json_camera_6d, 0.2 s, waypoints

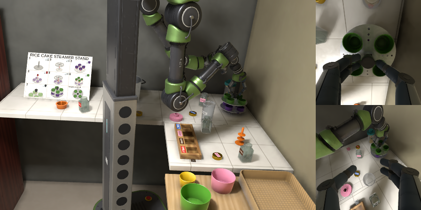R 327 -199 1627, 25 31 92, 92 23 -32, 54, tips 0 -36 145, 12 35 147, -12 35 146. L 514 -76 1928, -7 91 41, 100 9 -1, 36, tips 0 27 145, 12 -26 146, -12 -26 146. Base. Camera 1708, 8 -91 -41
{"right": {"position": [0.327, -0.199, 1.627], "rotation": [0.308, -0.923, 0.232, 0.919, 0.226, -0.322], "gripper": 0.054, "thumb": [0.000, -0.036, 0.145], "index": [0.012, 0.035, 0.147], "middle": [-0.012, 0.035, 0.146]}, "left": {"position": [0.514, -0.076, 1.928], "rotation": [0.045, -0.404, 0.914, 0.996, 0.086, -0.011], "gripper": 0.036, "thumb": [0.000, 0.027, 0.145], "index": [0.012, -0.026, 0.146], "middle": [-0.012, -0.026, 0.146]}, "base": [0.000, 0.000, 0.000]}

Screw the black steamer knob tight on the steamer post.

{"right": {"position": [0.327, -0.199, 1.627], "rotation": [0.308, -0.923, 0.232, 0.919, 0.225, -0.322], "gripper": 0.054, "thumb": [0.000, -0.036, 0.145], "index": [0.012, 0.035, 0.147], "middle": [-0.012, 0.035, 0.146]}, "left": {"position": [0.514, -0.076, 1.928], "rotation": [0.046, -0.404, 0.914, 0.996, 0.087, -0.012], "gripper": 0.009, "thumb": [0.000, 0.018, 0.145], "index": [0.012, -0.018, 0.146], "middle": [-0.012, -0.018, 0.146]}, "base": [0.000, 0.000, 0.000]}
